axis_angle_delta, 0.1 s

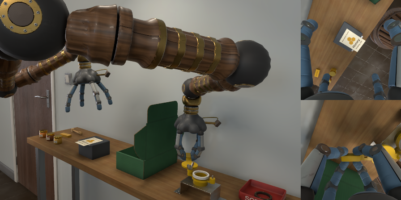R 699 36 945, 0 0 -100, -100 -9 0, 26, tips 0 -23 178, 22 -2 177, -2 23 178, -23 2 178. L 423 462 1109, 9 -8 -99, 5 -99 9, 195, tips 0 110 179, 110 0 179, 0 -110 179, -110 0 179. Base. Camera 31 -684 1317, 54 83 -15, 84 -54 3

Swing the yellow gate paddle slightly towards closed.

right position: 2.5 -2.8 0.2; rotation: -0.01 0.01 -1.00 16.8; gripper: 1.2; thumb: 0.0 0.9 -0.4; index: -1.1 0.6 -0.5; middle: 0.5 -1.2 -0.6; ring: 1.2 -0.7 -0.6
left position: 0.0 0.0 0.0
base: 0.0 0.0 0.0
